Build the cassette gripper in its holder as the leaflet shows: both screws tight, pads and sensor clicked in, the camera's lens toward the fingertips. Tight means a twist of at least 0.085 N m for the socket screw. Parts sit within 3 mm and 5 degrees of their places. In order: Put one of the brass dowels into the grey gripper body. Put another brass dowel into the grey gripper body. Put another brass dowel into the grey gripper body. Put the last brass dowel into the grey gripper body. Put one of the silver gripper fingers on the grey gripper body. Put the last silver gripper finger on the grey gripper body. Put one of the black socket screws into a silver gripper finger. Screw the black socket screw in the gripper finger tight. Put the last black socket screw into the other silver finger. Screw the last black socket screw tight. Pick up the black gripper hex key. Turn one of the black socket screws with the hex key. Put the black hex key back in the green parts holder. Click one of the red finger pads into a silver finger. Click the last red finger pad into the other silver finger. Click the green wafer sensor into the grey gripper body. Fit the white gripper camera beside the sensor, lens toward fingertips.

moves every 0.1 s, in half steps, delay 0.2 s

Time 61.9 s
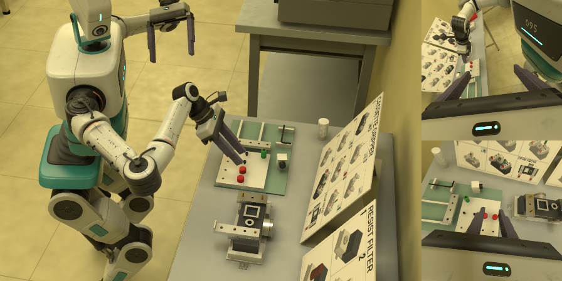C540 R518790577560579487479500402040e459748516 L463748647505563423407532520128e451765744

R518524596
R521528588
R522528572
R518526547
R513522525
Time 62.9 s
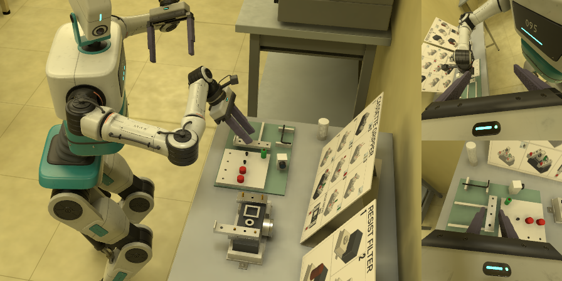C540 R527801608560579487480500402040e476753542 L463748647505563423407532520128e451765744

hold
hold
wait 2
R506512499
R510522497
R510522497
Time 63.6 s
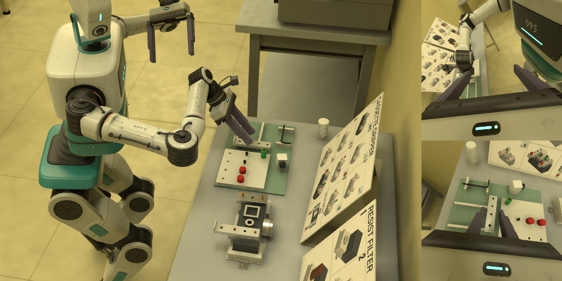C540 R528802608560579488480500402040e476753542 L463748647505563423407532520128e451765744

R510516497
R506510499
hold
hold
R500502500500500500460
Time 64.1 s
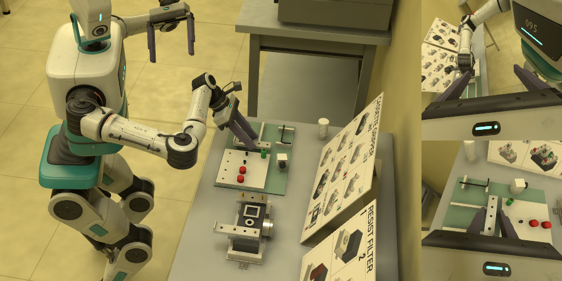C540 R530806607560579488480500402040e475755542 L463748647505563423407532520128e451765744

hold
R500500500
hold
hold
hold
R500498500
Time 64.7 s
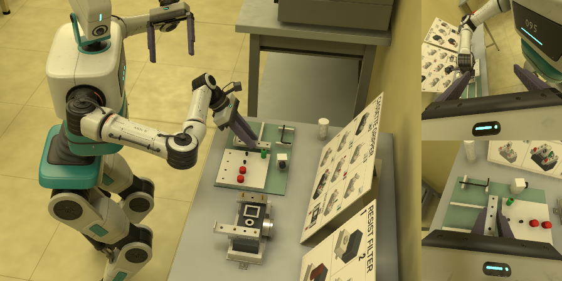C540 R530806607560579488480500402027e475755542 L463748647505563423407532520128e451765744

R500486500
R499472498
R497458486
R498450470e491468473
R493452443
R490454420
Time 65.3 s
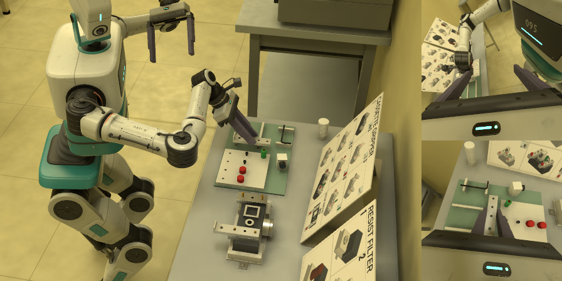C540 R529799605560579488480500402027e474751539 L463748647505563423407532520128e451765744

R489462409
R489470404
R488478403
R488480403
R488484403
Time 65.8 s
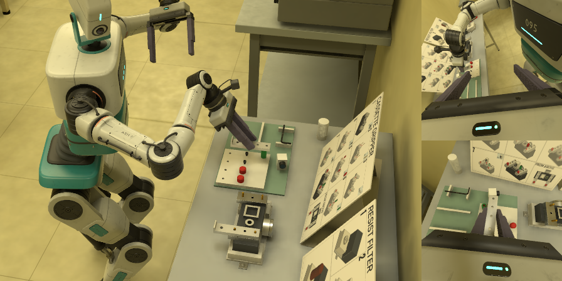C540 R526789582560579488480500402027e460747517 L463748647505563423407532520128e451765744

R487488401
R489490400
R488494403
R488498407
R491500417
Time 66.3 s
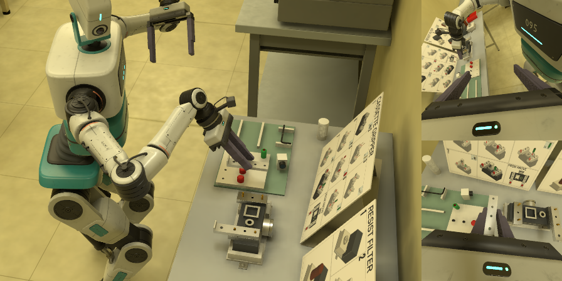C540 R523785554560579488480500402027e438747501 L463748647505563423407532520128e451765744

R493504438
R495506460
R497506477
R498506488
R499506494
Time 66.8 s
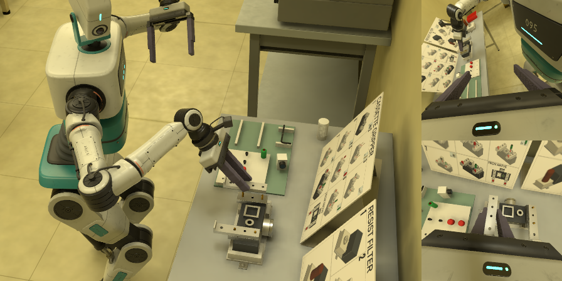C540 R521786537560579488480500402027e425747496 L463748647505563423407532520128e451765744

R499504498
R500502500
hold
hold
hold
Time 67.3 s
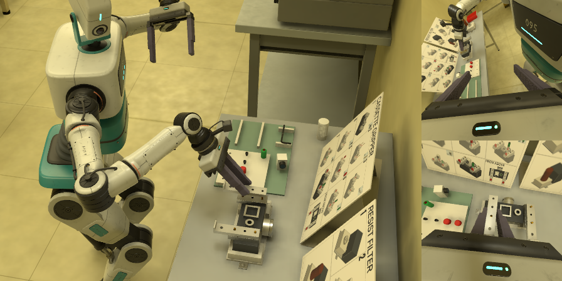C540 R520787536560579488480500402027e424747496 L463748647505563423407532520128e451765744

hold
R500500500
R500504500
R500508500500498500500
R498508501
R498510501
R500510500
R500510500
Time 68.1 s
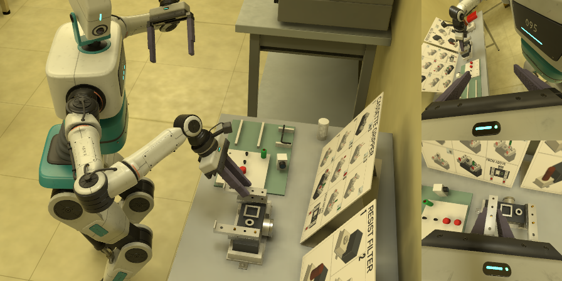C540 R520789536560579488481500402027e423747495 L463748647505563423407532520128e451765744

R499512498
R500512500
R500510500
R500506500
hold
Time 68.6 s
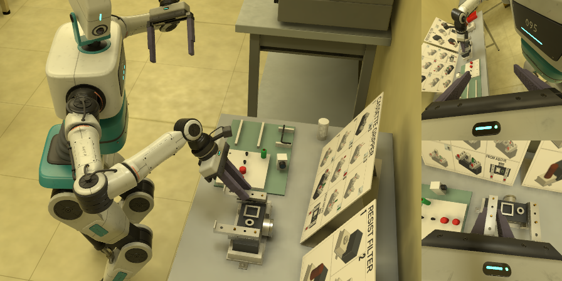C540 R520793536560579488481500402027e423748495 L463748647505563423407532520128e451765744

hold
R500500500
hold
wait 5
R500500500500500500514
R500500500500500500509
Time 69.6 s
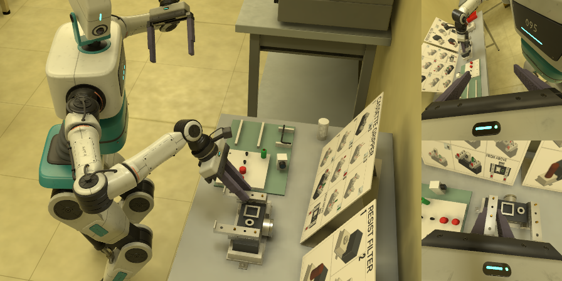C540 R520793536560579488481500402027e423748495 L463748647505563423407532520128e451765744

hold
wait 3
R498498501
R491484505501498502500
R485470515500490504500
R487472536501468515500
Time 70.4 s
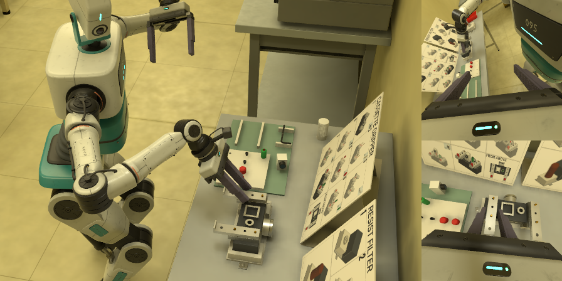C540 R520792536560579488481500402036e422748495 L463748647505563423407532520128e451765744

R492480558499448525500
R497488569498438530500e555488519 Le500498500
R501498572495434530500
R504502572491434530500
R505508574488434529500
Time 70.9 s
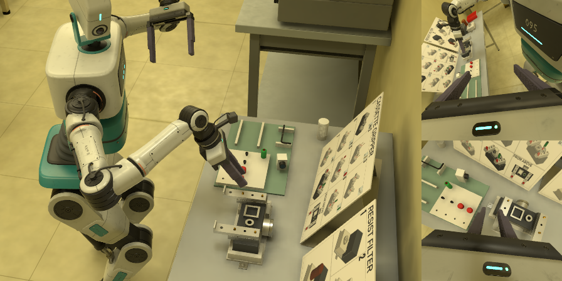C540 R518787549543590509522499402036e433745499 L463748647505563423407532520128e451765744

R505512576483434524500
R505518576480434522486
R506524578477434521500
R508532577477438516500
R509540570480450510500
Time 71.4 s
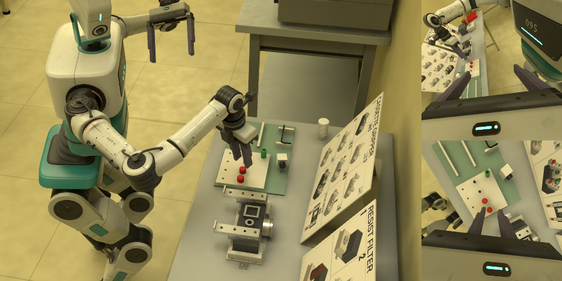C540 R519790570510599512576500435036e460743517 L463748647505563423407532520128e451765744

R506542555485464506500
R502538535492482502500
R502530517
R502520508
R502512504502500499500
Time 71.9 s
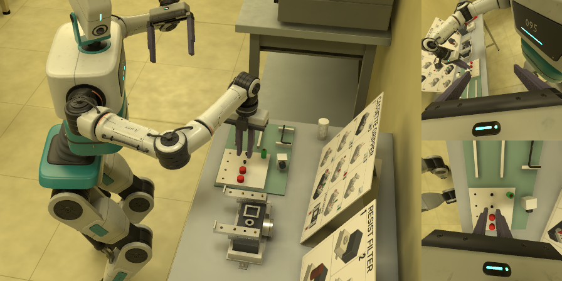C540 R521800585500600500594500466022e470745531 L463748647505563423407532520128e451765744

R500508500
R500506500500500500500
hold
R500500500
hold
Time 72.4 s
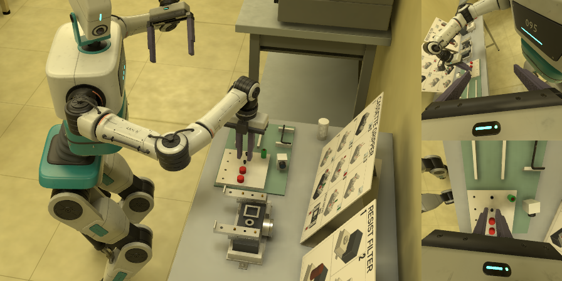C540 R521803586500600500594500466022e470747531 L463748647505563423407532520128e451765744

hold
hold
R502506499
R501512497
R501514497
R500514500
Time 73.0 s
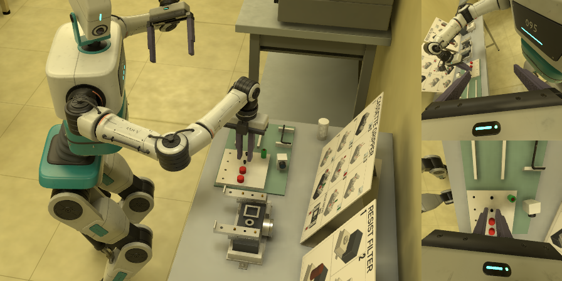C540 R521804586500600500594500466022e470747531 L463748647505563423407532520128e451765744

R500514500
R500512500
R500508500
R498504501500500500478
hold
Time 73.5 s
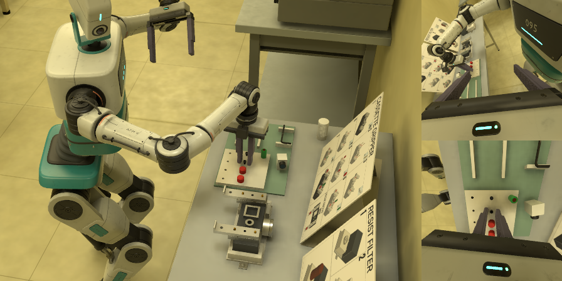C540 R521808585500600500594500466022e470749531 L463748647505563423407532520128e451765744

hold
hold
hold
hold
R502496499
R500486500e503486501
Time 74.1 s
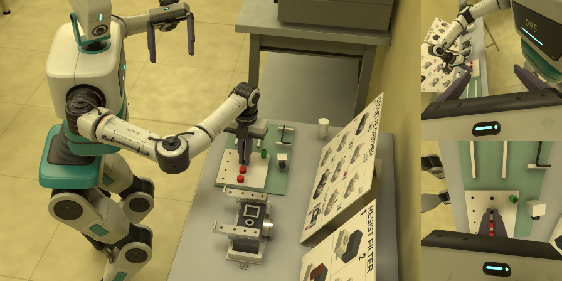C540 R521808586500600500594500466008e470749531 L463748647505563423407532520128e451765744

R500472500500498500500
R501456488500492500500
R500444473500484500500
R498442447500472500500
R496444423500458500500
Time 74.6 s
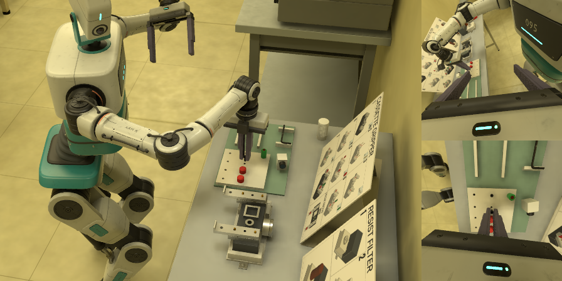C540 R521798583500600500596500472008e469744529 L463748647505563423407532520128e451765744

R495454408499450503500
R497464403498448501500
R496470401500446500500
R495476399498444501500
R497480398498444501500
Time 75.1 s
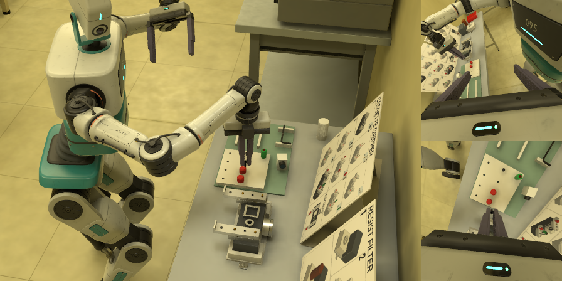C540 R520786558500600501598500518008e460740517 L463748647505563423407532520128e451765744

R498484400498446501500
R497488398499448498500
R496492396499448498500
R496496396498448501500
R497500398498450501500
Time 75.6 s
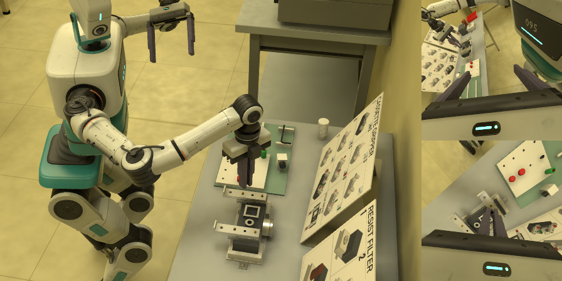C540 R518782529500600501577499564008e450740509 L463748647505563423407532520128e451765744

R497506403497458499500
R497512411497466499500
R497516434497478499500
R499516458497490499500
R500514478
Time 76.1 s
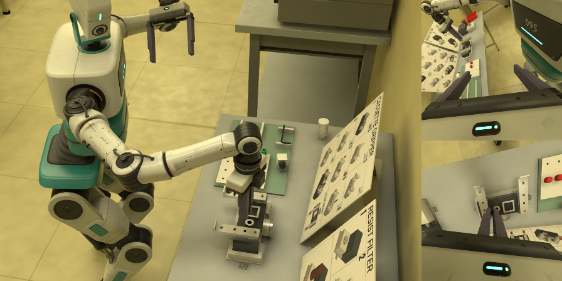C540 R517784505500600500549500587008e446740506 L463748647505563423407532520128e451765744

R500512491500498500500
R501508497
R502506499
R500502500
hold
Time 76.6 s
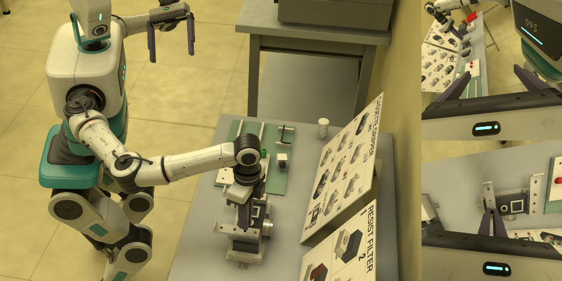C540 R517787501500600500547500588008e446741505 L463748647505563423407532520128e451765744

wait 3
R500502500
R502506499500502500500
R502508499
R500510500
R500510500
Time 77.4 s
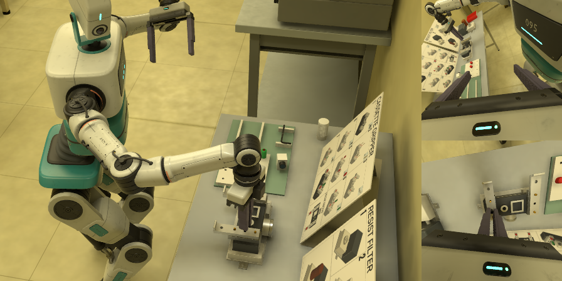C540 R517788501500600500548500588008e445742505 L463748647505563423407532520128e451765744

R500510500
R500512500
R500512500
R500510500
hold
